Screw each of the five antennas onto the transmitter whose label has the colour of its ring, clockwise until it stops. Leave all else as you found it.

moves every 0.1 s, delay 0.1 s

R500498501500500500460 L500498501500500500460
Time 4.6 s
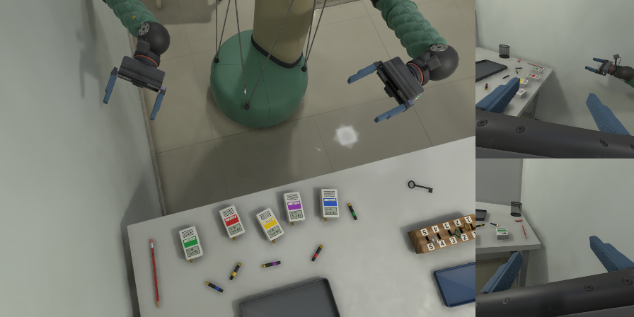C571 R427693348477507403412456517110e378719507 L574680350411507456455500590110e630731488

R504498502500499500460 L497500498500501500460
R511498502500498500460 L494502492500501499460
R523496502500496500460 L487505482500503498460
R537494503500494500460 L480508472501505497460
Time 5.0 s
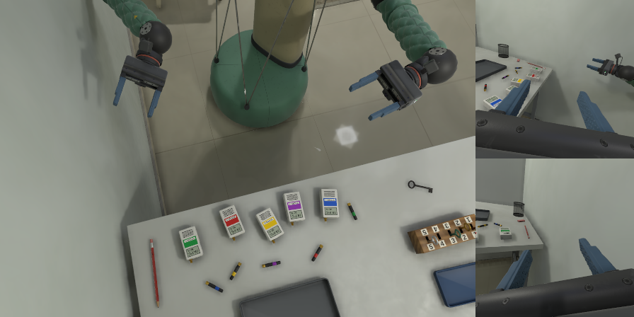C571 R430693349479507402411456515067e378719507 L572681347410508457457500590067e631731485

R550493504500492500463 L472512461501506495463
R559493505500491500500 L467515455502506493500e515501432
R562492505500490500500 L464516452502507492500e513498426
R563491506500490500500 L463516452502507491500e513492424
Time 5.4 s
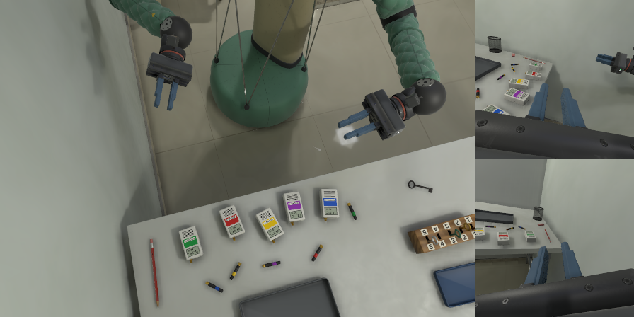C571 R453690350491507401410456504022e382721501 L559688329407516466466501594023e637732463

R562491506499490500500 L463515453503506489500e513486424
R562492506499490500500 L464516454503506487500
R562491504501490498500e520504470 L464517453503505486500
R560490499504490495500e522501463 L465518453504505485500
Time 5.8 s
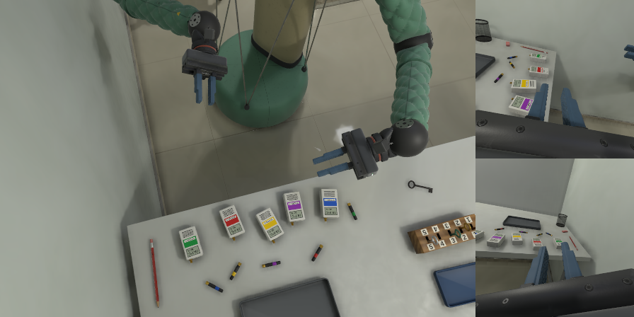C571 R480687352506507400410456492022e390723490 L543696308408532477476502597023e642727430

R555490489509492491500e524496454 L468518454504504483500
R550488479515494486500e529492445 L470517453503503482500
R545487472521496482500e535489441 L474516455503502482500
R541485466525499479500e543487438 L476516455503501481500
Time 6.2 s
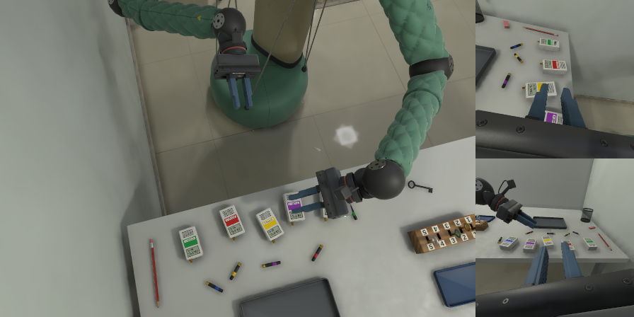C571 R503683345518521404406475476022e401723472 L529704287418555485482501598023e644714398

R538486466525502479500e548487442 L480515457503500482500
R534486468524503481500e550487448 L484514461503499483500
R532487470524504482500e553487453 L487512463503498484500e478471450
R533486468526507483500e560482452 L489511465502498485500e474476456
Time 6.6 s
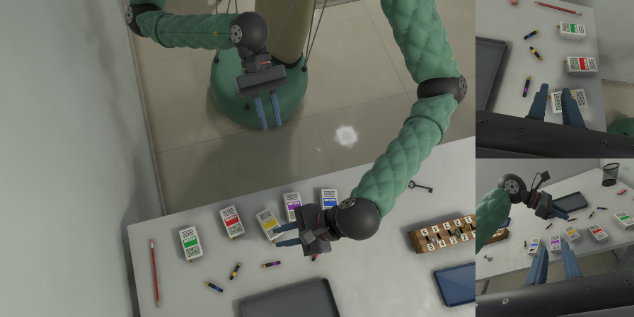C571 R519678330526548417404512477022e421718448 L521712268434574489483500599023e638699371

R538484465528509482500e550463444 L491510466502497486500
R536485468527509485500e526445443 L494507474502497489500
R529486472524509488500e510440449 L495504484501498493500
R520489481517507491500e503451463 L497501494500499496500
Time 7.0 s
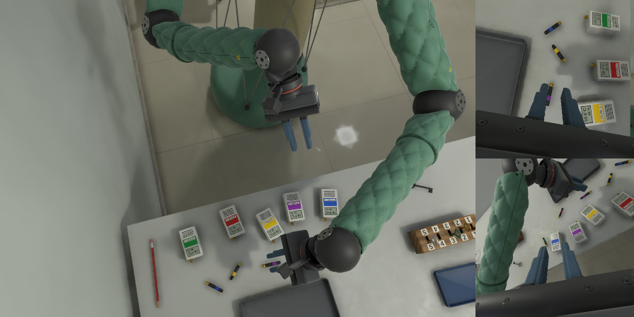C571 R535673315532572438409541500022e440703426 L518717255449586490479500598023e628691356

R513491489511505495500e500464476
R505495496505503498500e500480488
Re501492496
hold
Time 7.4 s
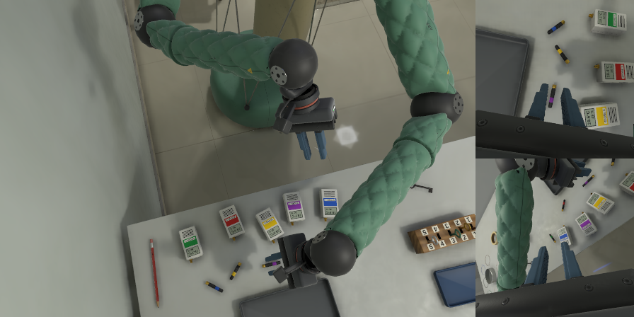C571 R540671310533578447412546512022e440687414 L518717254451587489479500598023e626690354

hold
L500498501
hold
R500497502 L500496502
R499496503 L500495503
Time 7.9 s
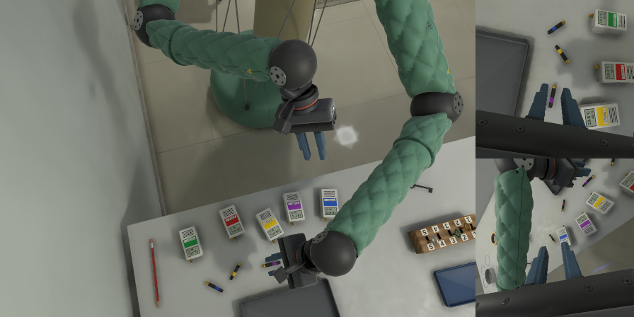C571 R540671310533578446412546512022e440687415 L517717254451587489479500598023e626690354

hold
hold
hold
L500501501
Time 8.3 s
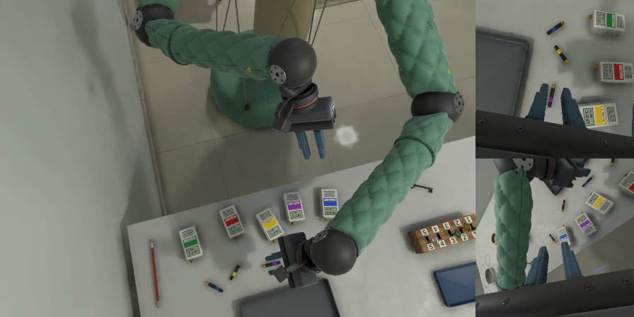C571 R540670310533578446412546512022e440687415 L517717254451587489479500598023e626690354

L499504501
L498509502
L497513502
L497516501
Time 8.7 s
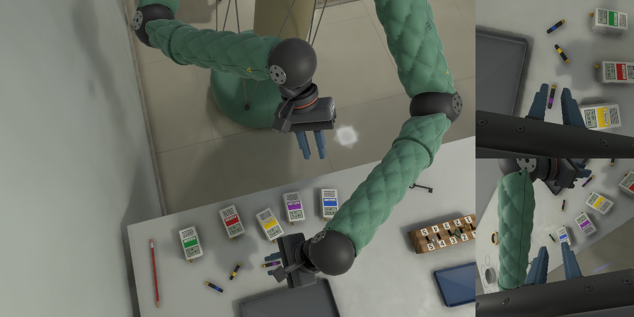C571 R540670310533578446412546512022e440687415 L517719254451587489479500598023e626691355

L498517501
L498514501
L499510502
L499505502
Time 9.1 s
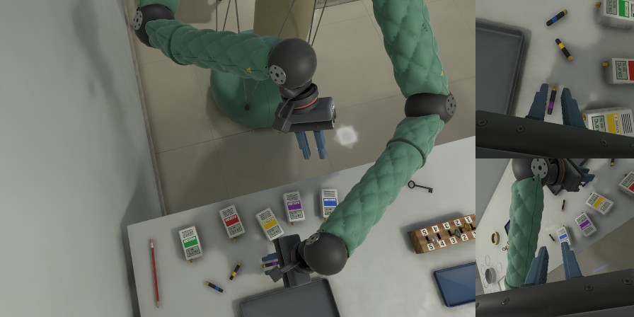C571 R540670310533578446412546512022e440687415 L516727254451587489479500598023e624694356

L500502501
hold
hold
hold
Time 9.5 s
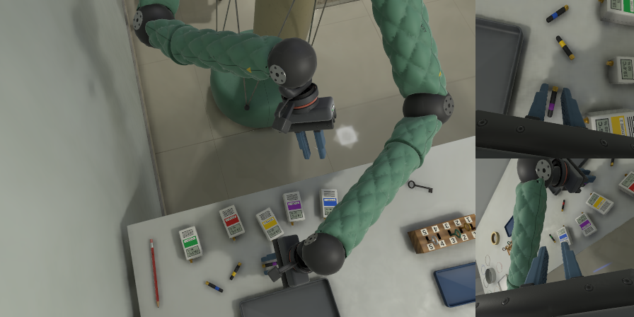C571 R540670310533578446412546512022e440687415 L516729254451587489479500598023e623695356

L500499502
L500501502
L500502501
L500502501
L500501501
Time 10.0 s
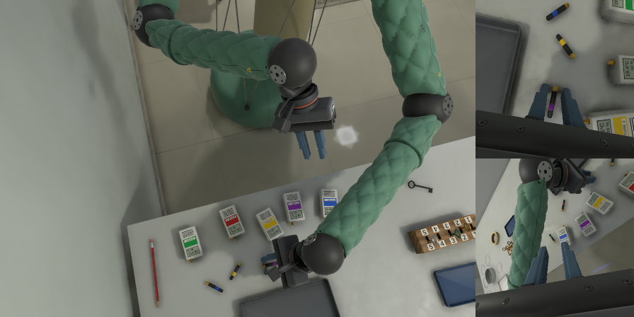C571 R540670310533578446412546512022e440687415 L516730254451587489479500598023e623696357

L500501501
L500498501
hold
hold
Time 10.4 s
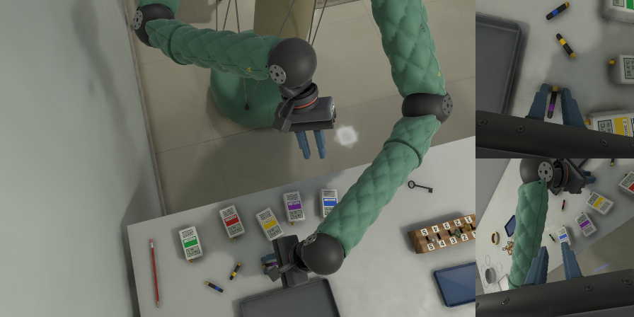C571 R540670310533578446412546512022e440687415 L516731254451587489479500598023e623696357

hold
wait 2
L500498501500500500478
hold
hold
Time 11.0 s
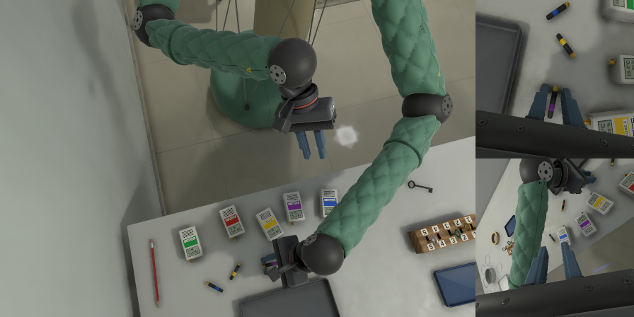C571 R540670310533578446412546512022e440687415 L516731254451587490479500598022e623696357

hold
hold
hold
L500491502
L500484502499501500500
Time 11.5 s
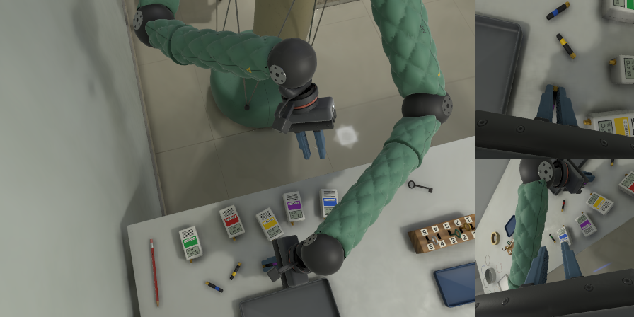C571 R540670310533578446412546512022e440687415 L516731254451587489479500598008e623696357

L501476502498504500500
L502472503496507500500
L502471504492513499500
L503475506488519499500
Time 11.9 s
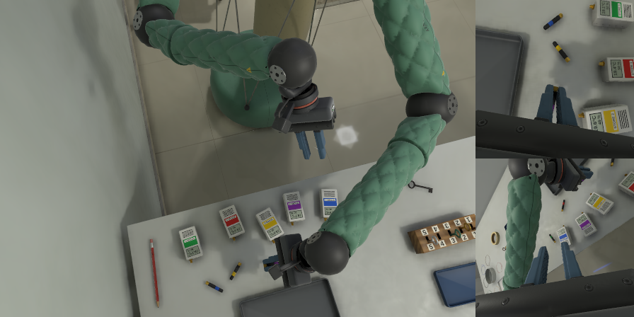C571 R540670310533578446412546512022e440687415 L516722254451586489484503599008e625693355

L504480508485524499500
L505486509483526498500
L505488509482528498500
L504488509482529498500
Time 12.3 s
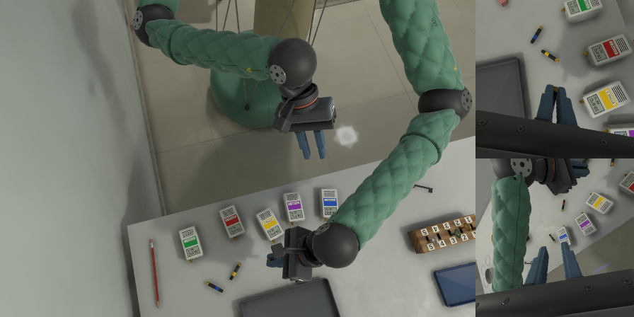C571 R540670310533578446412546512022e440687415 L518714257449585488518524595008e631687355

L505488509481529498500
L504488509481528498500
L504489509481528497500
L503488510481527497500
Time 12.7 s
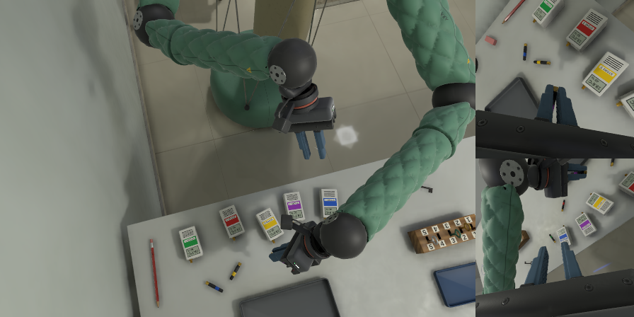C571 R540670310533578446412546512022e440687415 L519710260446583486555547569008e637682357

L504488510481527497500
L504488510481527497500
L503489510481528496500
L503488510481528496500
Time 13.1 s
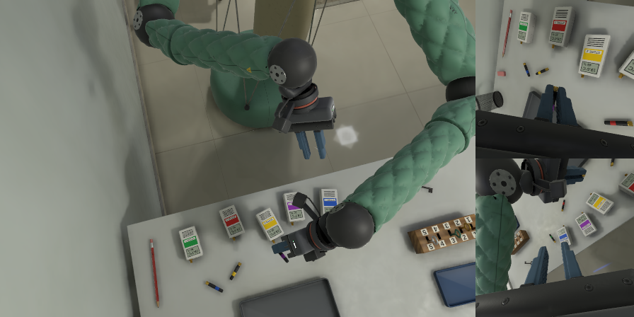C571 R540670310533578446412546512022e440687415 L521706264444582485578558525008e643677358

L503488510481527496500
L503488510480527497500
L502489511480527496500
L502489510480527496500
